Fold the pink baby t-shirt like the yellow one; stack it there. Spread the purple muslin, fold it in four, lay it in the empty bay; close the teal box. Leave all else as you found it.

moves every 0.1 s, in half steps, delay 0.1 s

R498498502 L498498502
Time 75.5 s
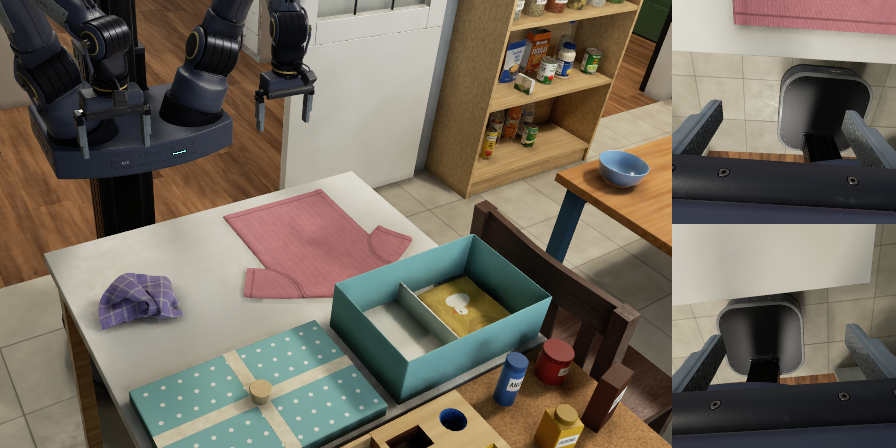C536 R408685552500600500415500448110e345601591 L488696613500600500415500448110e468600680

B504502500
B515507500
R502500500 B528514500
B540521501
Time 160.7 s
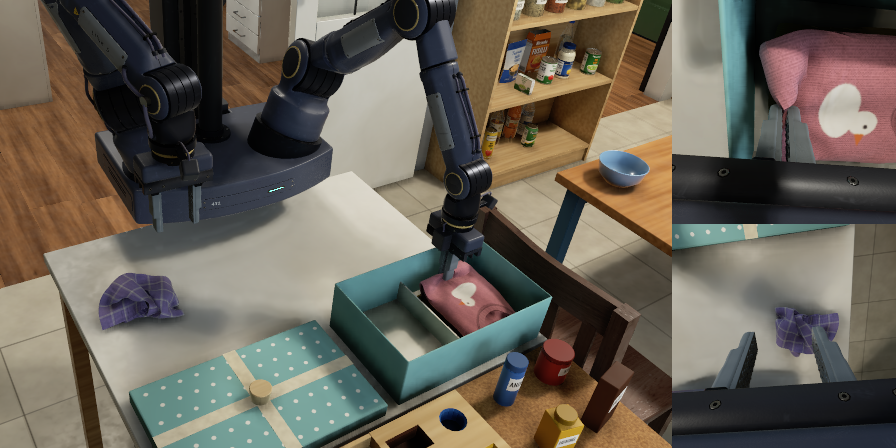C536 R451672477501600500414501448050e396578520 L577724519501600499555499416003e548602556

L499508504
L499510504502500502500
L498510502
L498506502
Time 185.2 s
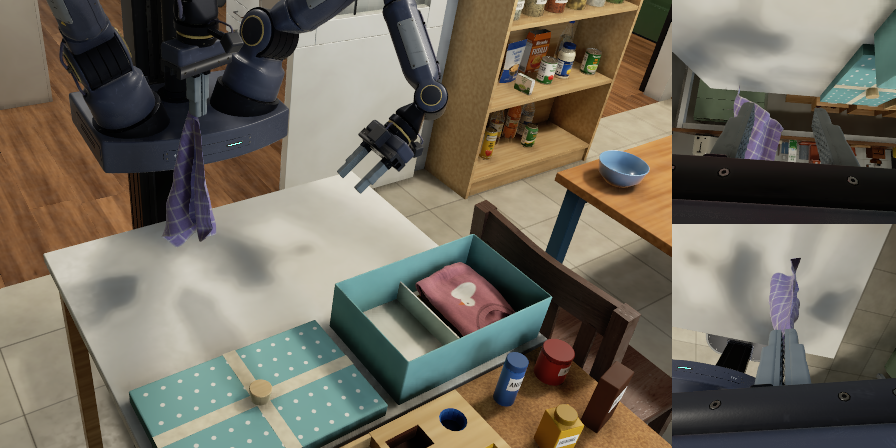C536 R455641513500600500444500417001e386582551 L523688544433561457554500416055e535600621

R506498501500464500500 L474496485492500513500
R506498501500462500500 L474496485492502513500
R504500501500464500500 L474496487490502515500
R504500501500464500500 L474496487490500515500
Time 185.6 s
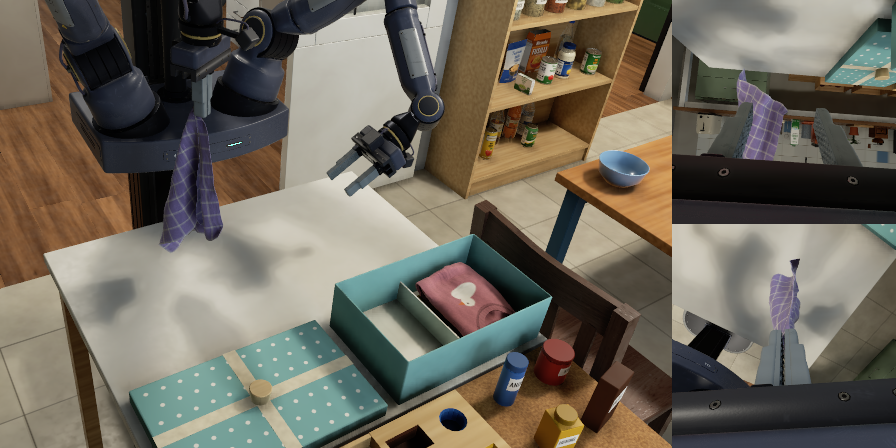C536 R457641513500600500468500405001e387583549 L518688540427550454553500415055e538604620

R506498501500464500500 L474498487492500513504
R506498501500466500500 L476496487492500513500
R504498501500468500500 L476496487492500513505
R504498503500468500500 L476496487491500511500
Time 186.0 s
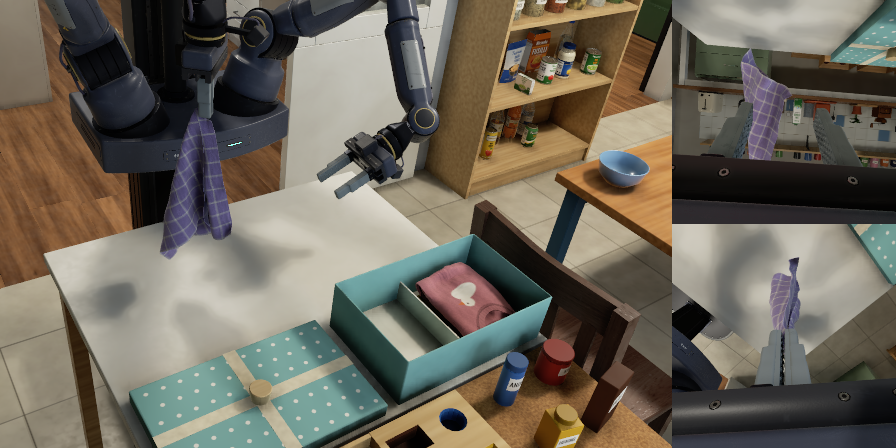C536 R458641513500600500494500400001e388585547 L513687537422539451553500415055e540609619

R504498501500468500500 L474496487492500513506
R504500501500470500500 L476496487492500513500
R504500501500470500500 L478498487493500511500
R504498501500470500500 L476498489493500511500
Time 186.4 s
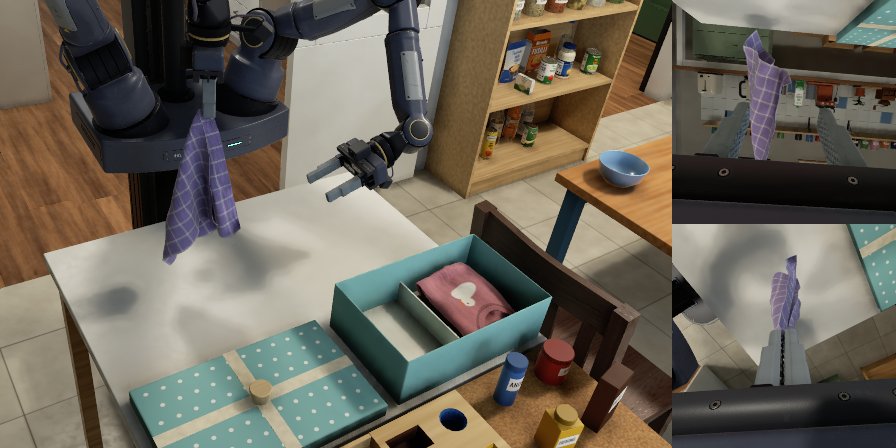C536 R460641513500600501518501402001e388586545 L508687534419529449553500415061e543613617

R504498501500472500500 L476496489493500511500
R502500502500474500500 L478496489493500511500
R502500502500476500500 L478496489493500509503
R502498502500478500500 L481498490493500509500
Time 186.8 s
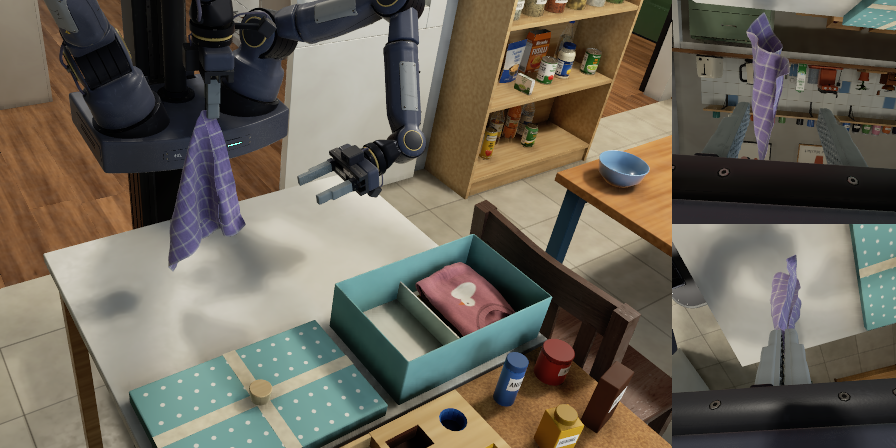C536 R461641513500600501537501407001e389587544 L503686531417520448553500415061e544618615

R502498502500478500500 L481498492495500509500
R502498500500478500500 L483498492495500509500
R502498500500482500500 L485498492495500507500
R502498502500488500500 L489498495
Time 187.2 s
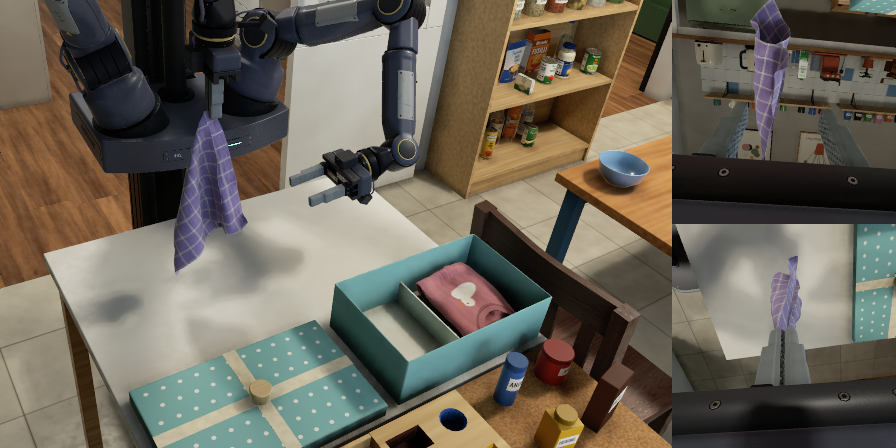C536 R462641513499600501551501414001e390587543 L500686529416513448553500415064e546622614

hold
L498498502
hold
hold
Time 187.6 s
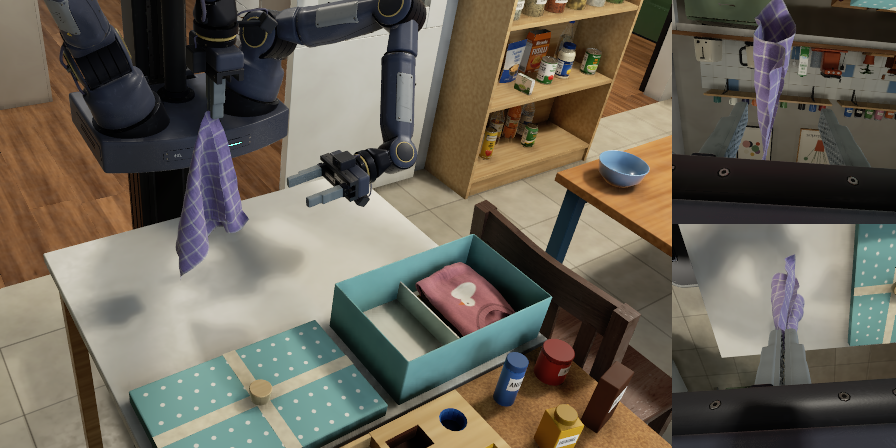C536 R462641513499600501553501415001e390587543 L499686529416512447553500415064e546622614

hold
hold
hold
R496500502
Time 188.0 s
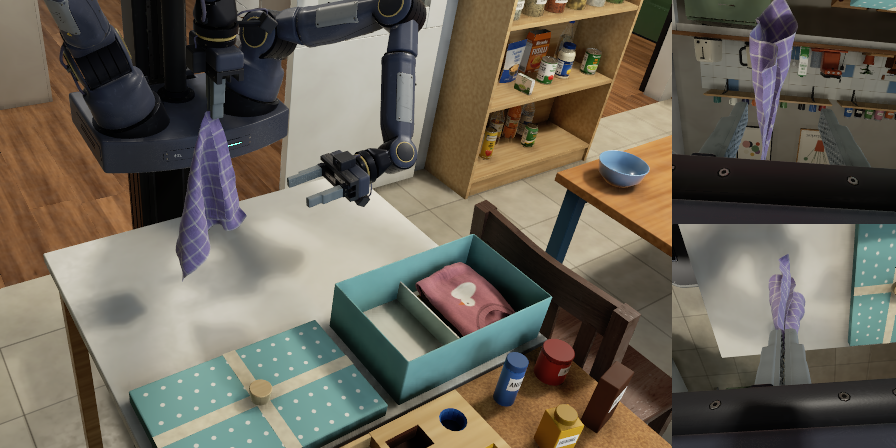C536 R462641513499600501553501415001e390587543 L499686529416512447553500415064e546622614

L496498502
hold
hold
hold
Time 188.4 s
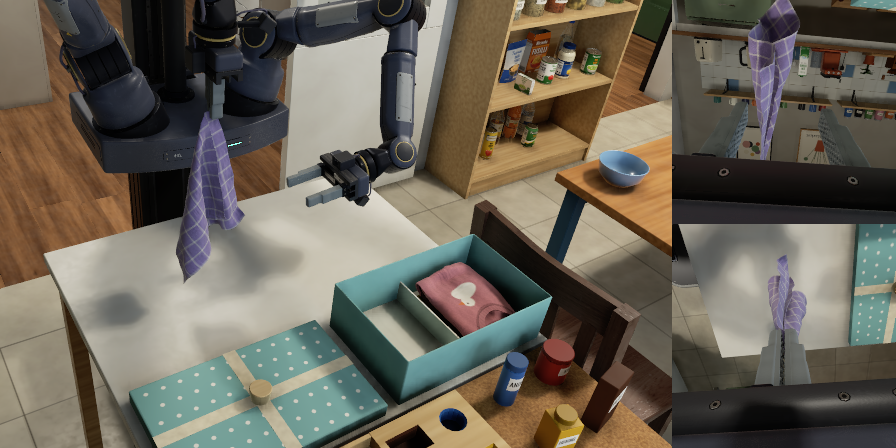C536 R462641513499600501553501415001e390587543 L499686529416512447553500415064e546622614

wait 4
L498500500500500500495
L490506501
L480512503
L472514502
L470518500
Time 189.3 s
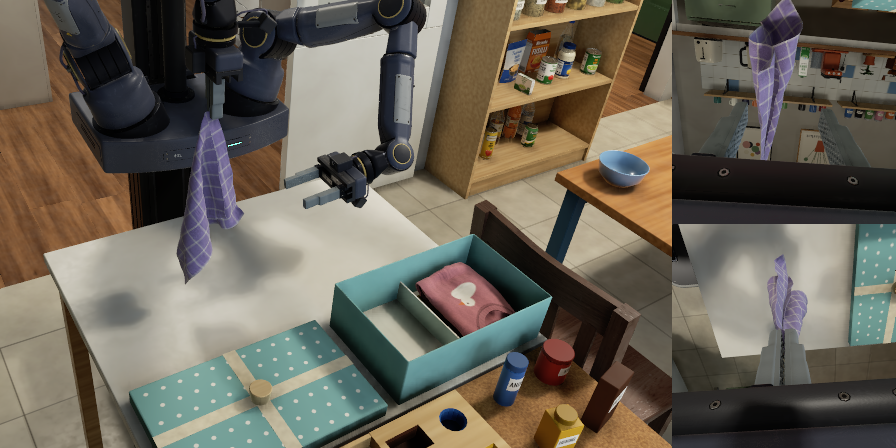C536 R462641513499600501553501415001e390587543 L496688529416512447553500415059e546623613

L466518500
L466518498
L465516496
L467512494500502500500
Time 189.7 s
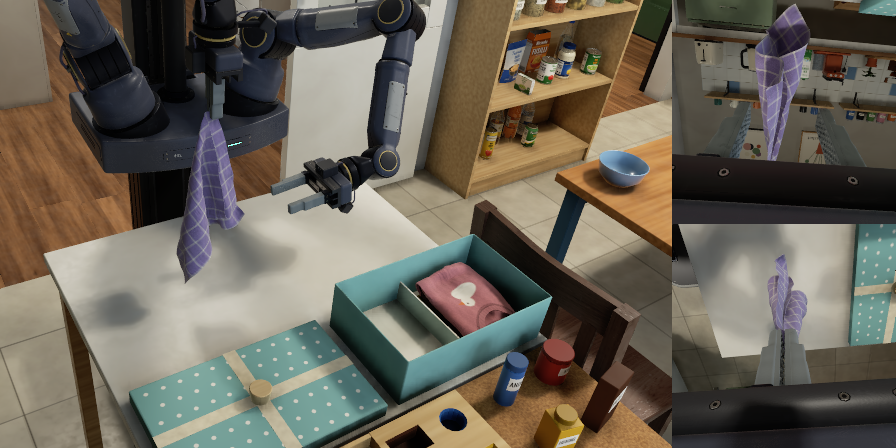C536 R462641513499600501553501415001e390587543 L489692528416512447553500415059e546626610

L469508494
L473508493
L479504495
L483502496
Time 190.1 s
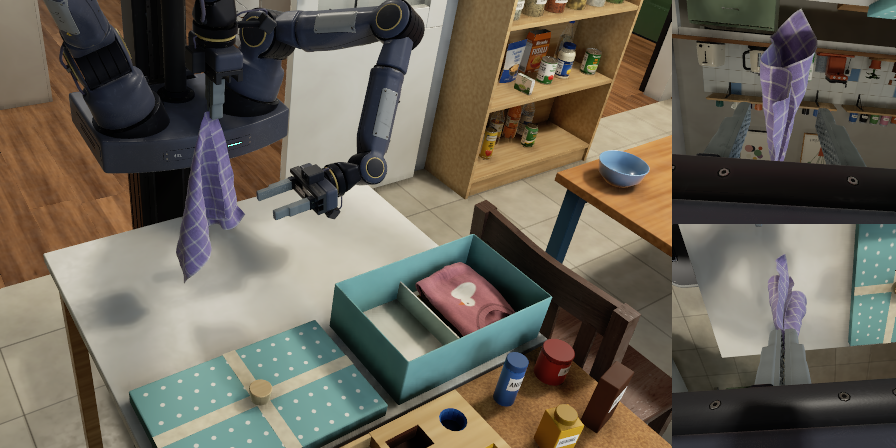C536 R462641513499600501553501415001e390587543 L483695526415512448552500415059e545628607

hold
hold
hold
L494498497
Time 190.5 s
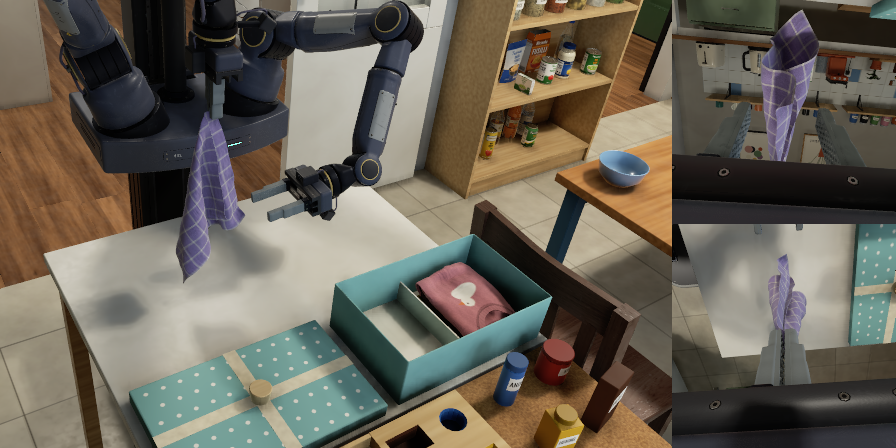C536 R462641513499600501553501415001e390587543 L482695526415512448552500415059e545629607

L485500492498498500496
L478500487
L476498485500500500494
L472498483
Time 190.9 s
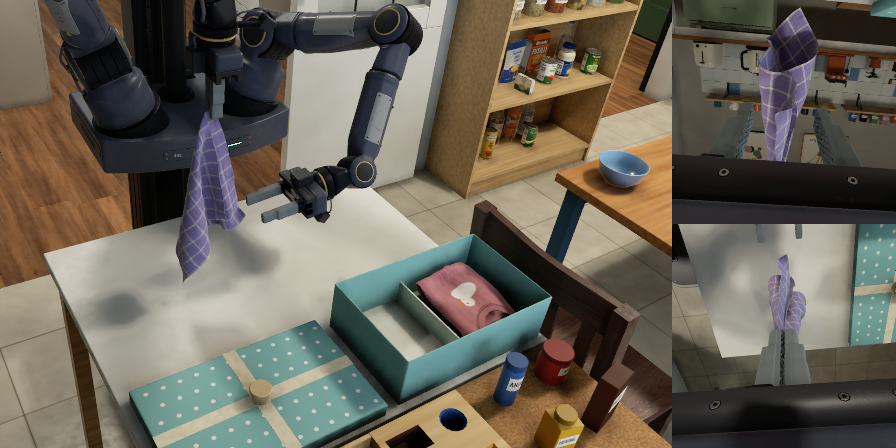C536 R462641513499600501553501415001e390587543 L478695523416512448553500415053e544630604

L471500482
L471498482
L474498485500498500496
L478500489
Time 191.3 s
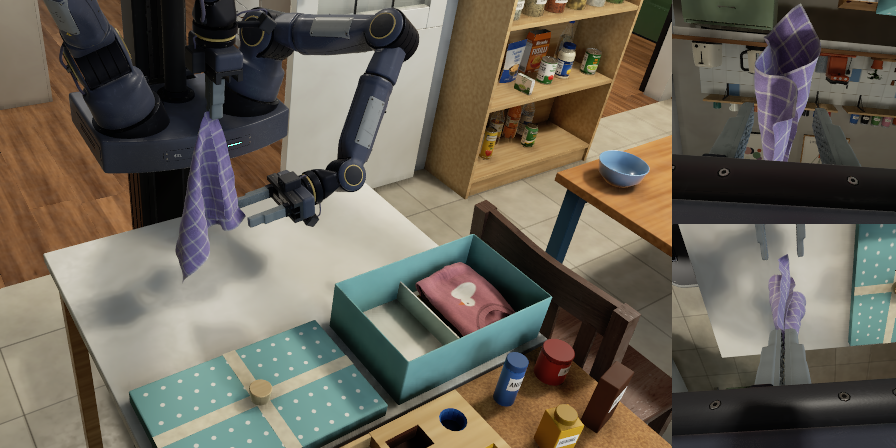C536 R462641513499600501553501415001e390587543 L472695519416512447553500415049e542631600

L483500490
L489498495
L496498501
hold
